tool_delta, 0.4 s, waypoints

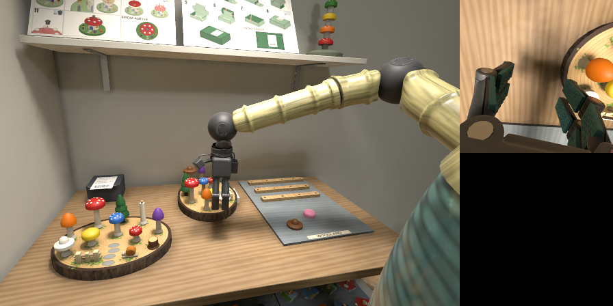R -18 360 685, -1 100 0, -4 0 100, 74. Base. Camera 480, 1 29 96, 100 -4 0

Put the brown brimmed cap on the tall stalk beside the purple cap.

R354510521500499500500 B500500500
